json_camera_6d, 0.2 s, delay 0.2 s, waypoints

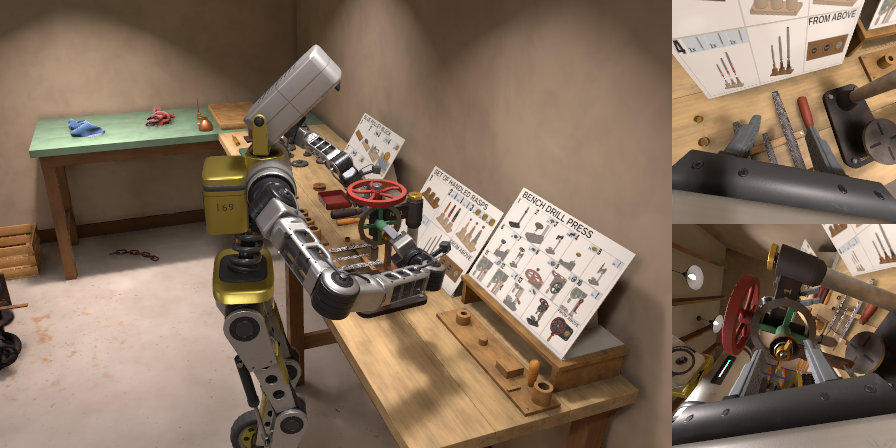R 152 37 1589, -34 -41 85, 48 70 53, 54. L 126 -25 1953, 52 80 28, -18 43 -89, 62. Base. Camera 1005, 1 -90 -44
{"right": {"position": [0.152, 0.037, 1.589], "rotation": [0.810, -0.584, 0.044, 0.476, 0.701, 0.531], "gripper": 0.054}, "left": {"position": [0.126, -0.025, 1.953], "rotation": [0.833, -0.414, -0.367, -0.178, 0.427, -0.886], "gripper": 0.062}, "base": [0.000, 0.000, 0.000]}

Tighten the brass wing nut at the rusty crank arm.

{"right": {"position": [0.152, 0.037, 1.589], "rotation": [0.105, -0.912, -0.397, 0.932, -0.049, 0.358], "gripper": 0.054}, "left": {"position": [0.126, -0.024, 1.953], "rotation": [0.833, -0.412, -0.369, -0.183, 0.424, -0.887], "gripper": 0.062}, "base": [0.000, 0.000, -0.001]}
